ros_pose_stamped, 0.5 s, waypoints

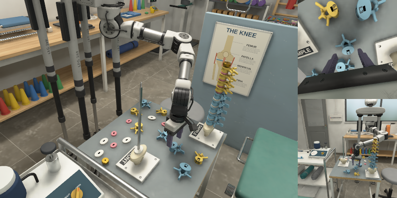R 740 -173 774, 1 0 -100, -11 -99 -1, 63. Base. Camera 977 -780 1407, -44 70 -56, 83 56 5
pose: {position: {x: 0.7398, y: -0.1726, z: 0.7736}, orientation: {x: -0.998, y: 0.057, z: -0.004, w: 0.003}}
gripper: {position: 0.0632}
base: {forward: 0.0000, left: 0.0000, turn_left: 0.000}

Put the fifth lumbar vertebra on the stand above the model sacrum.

pose: {position: {x: 0.7190, y: -0.1537, z: 0.7923}, orientation: {x: -0.906, y: 0.423, z: -0.001, w: 0.003}}
gripper: {position: 0.0681}
